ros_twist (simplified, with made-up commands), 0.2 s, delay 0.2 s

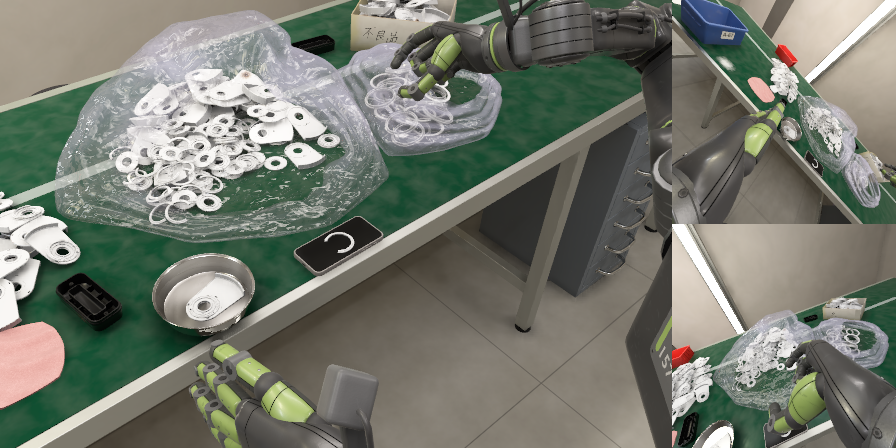R 382 -415 311, 77 13 -62, 19 -98 2, 39, tips 15 10 116, 15 83 116, 6 44 75, -10 40 66, -21 39 59. L 429 56 305, -15 -93 -33, -95 5 29, 28, tips 56 -104 74, 26 -140 101, 5 -153 102, -17 -144 97, -40 -123 85. Camera 381 359 725, 8 -75 -66, -99 -11 0

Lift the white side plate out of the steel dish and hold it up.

right_twist: {linear: {x: 0.118, y: 0.072, z: -0.077}, angular: {x: -0.29, y: 0.27, z: 0.35}}
right_gripper: {position: 0.031}
right_thumb: {thumb_x: 0.001, thumb_y: -0.005, thumb_z: -0.016}
right_index: {index_x: -0.001, index_y: 0.015, index_z: -0.003}
right_middle: {middle_x: 0.000, middle_y: -0.005, middle_z: 0.000}
right_ring: {ring_x: 0.000, ring_y: 0.000, ring_z: -0.001}
right_little: {little_x: -0.001, little_y: 0.000, little_z: 0.005}
left_twist: {linear: {x: -0.001, y: -0.045, z: -0.016}, angular: {x: -0.36, y: 0.57, z: -0.11}}
left_gripper: {position: 0.028}
left_thumb: {thumb_x: 0.000, thumb_y: 0.000, thumb_z: 0.000}
left_index: {index_x: 0.000, index_y: 0.000, index_z: 0.000}
left_middle: {middle_x: 0.000, middle_y: 0.000, middle_z: 0.000}
left_ring: {ring_x: 0.000, ring_y: 0.000, ring_z: 0.000}
left_little: {little_x: 0.000, little_y: 0.000, little_z: 0.000}
